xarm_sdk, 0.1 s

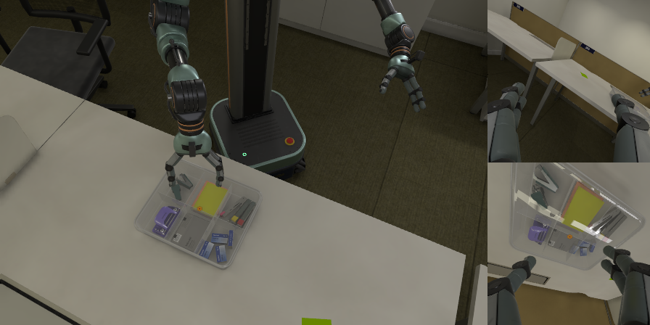R 592 -418 918, 37 -13 -92, 25 97 -4, 101, tips 0 -59 146, 12 60 147, -12 58 147. L 510 255 898, 88 -46 -14, -36 -83 43, 126, tips 0 75 145, 12 -74 147, -12 -74 147. Camera 1078 -468 1756, -50 19 -85, 34 94 1
right.set_servo_cartesian([592.0, -418.0, 918.5, -177.8, 23.0, 166.4])
right.set_gripper_position(679)
right.move_thumb(0.0, -59.2, 145.6)
right.move_index(11.5, 59.5, 146.7)
right.move_middle(-11.5, 57.9, 146.8)
left.set_servo_cartesian([509.6, 254.7, 897.9, 108.5, -63.2, 45.7])
left.set_gripper_position(850)
left.move_thumb(0.0, 75.2, 145.4)
left.move_index(11.5, -74.1, 146.5)
left.move_middle(-11.5, -74.1, 146.5)

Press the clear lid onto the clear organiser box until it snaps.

right.set_servo_cartesian([576.7, -413.5, 936.3, -177.8, 22.7, 166.4])
right.set_gripper_position(678)
right.move_thumb(0.0, -59.4, 145.7)
right.move_index(11.5, 58.0, 146.4)
right.move_middle(-11.5, 57.6, 146.2)
left.set_servo_cartesian([510.4, 254.4, 897.3, 108.4, -63.2, 45.8])
